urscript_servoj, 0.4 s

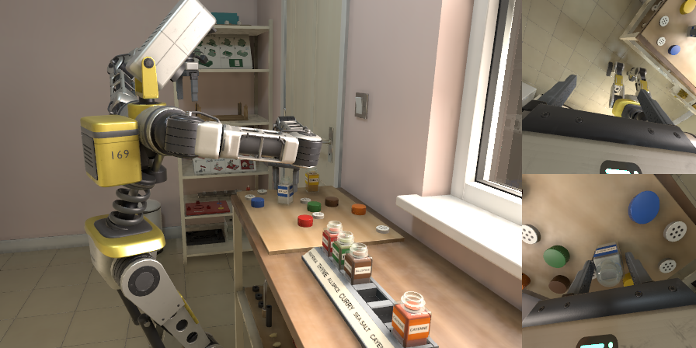R joints 80 25 -81 90 -99 95 37, 468 -79 70, 0 0 -100, -45 89 0, 58. L joints 158 60 -113 114 -45 111 -124, 280 259 360, 0 0 -100, 0 -100 0, 110. Torso joints 409. Base. Camera -340 -1083 452, 56 79 -25, 82 -58 0
servoj([1.3927, 0.4276, -1.4062, 1.5672, -1.7358, 1.6619, 0.6533]) # right
rq_move(122) # right
servoj([2.7634, 1.0414, -1.9779, 1.9852, -0.7777, 1.9287, -2.1715]) # left
rq_move(0) # left
set_torso([0.409])
set_base([0.000, 0.000, 0.0000])

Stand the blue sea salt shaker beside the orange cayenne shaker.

servoj([1.3884, 0.4281, -1.4089, 1.5678, -1.7401, 1.6571, 0.6541]) # right
rq_move(214) # right
set_base([0.000, 0.000, 0.0002])
